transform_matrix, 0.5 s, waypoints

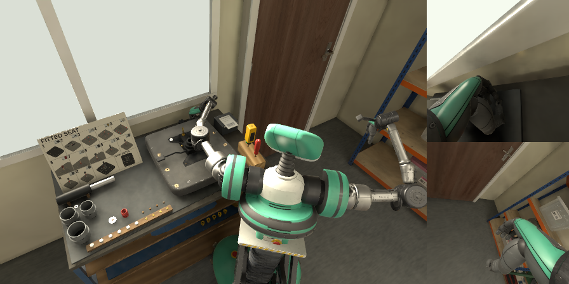R 491 -430 1015, -3 -14 -99, 99 -14 -1, 62, tips 15 9 124, 21 85 126, 4 86 125, -12 86 122, -28 87 110. L 693 527 778, -5 6 -100, -29 -96 -4, 5, tips 18 -32 107, 18 -60 108, 6 -44 66, -9 -40 59, -21 -40 53. Base. Camera -605 170 1914, 70 13 -71, 20 -98 2
right matrix: 0.139 0.990 -0.025 0.491 0.980 -0.141 -0.142 -0.430 -0.144 -0.005 -0.990 1.015; gripper: 0.062; thumb: 0.015 0.009 0.124; index: 0.021 0.085 0.126; middle: 0.004 0.086 0.125; ring: -0.012 0.086 0.122; little: -0.028 0.087 0.110
left matrix: 0.955 -0.292 -0.048 0.693 -0.289 -0.956 0.056 0.527 -0.062 -0.039 -0.997 0.778; gripper: 0.005; thumb: 0.018 -0.032 0.107; index: 0.018 -0.060 0.108; middle: 0.006 -0.044 0.066; ring: -0.009 -0.040 0.059; little: -0.021 -0.040 0.053
base: 0.000 0.000 0.000

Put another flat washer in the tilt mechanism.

right matrix: 0.139 0.990 -0.025 0.490 0.980 -0.141 -0.142 -0.430 -0.144 -0.004 -0.990 1.015; thumb: 0.015 0.008 0.124; little: -0.028 0.090 0.109
left matrix: 0.896 -0.442 -0.035 0.680 -0.440 -0.896 0.056 0.481 -0.056 -0.035 -0.998 0.878; gripper: 0.000; thumb: 0.018 -0.035 0.105; index: 0.019 -0.056 0.107; middle: 0.006 -0.044 0.064; ring: -0.010 -0.042 0.057; little: -0.021 -0.041 0.053
